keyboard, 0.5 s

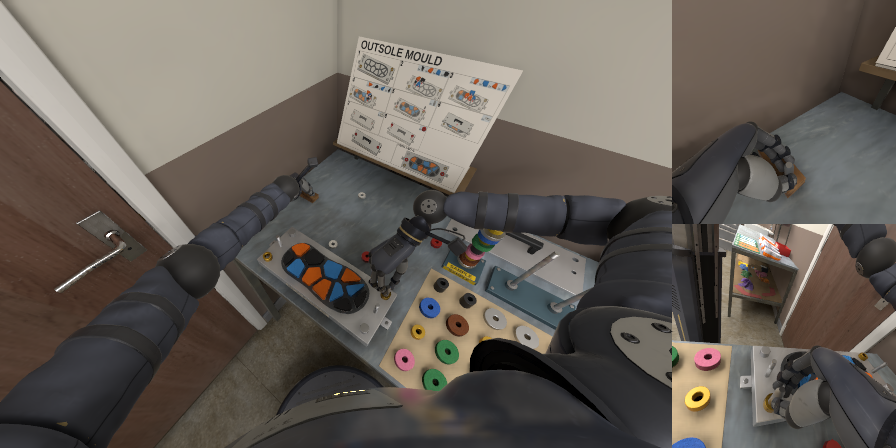R 127 554 233, 6 96 -27, -92 -5 -40, 6, tips 15 34 124, 24 57 126, 6 54 125, -10 43 56, -22 42 51. L -94 591 611, 46 84 30, 56 0 -83, 9, tips 15 -34 125, 24 -59 126, 6 -57 126, -10 -40 66, -22 -39 60. Base. Head -14 52. Camera 630, 0 79 62, 100 0 0

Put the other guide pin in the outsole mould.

R> f1 x6 thumb -1 -8 3 index 1 5 1 middle 1 4 2 L> x9 thumb 2 -10 -3 index -1 0 -1 middle 0 3 -2 ring 0 0 -3 little 1 0 -3
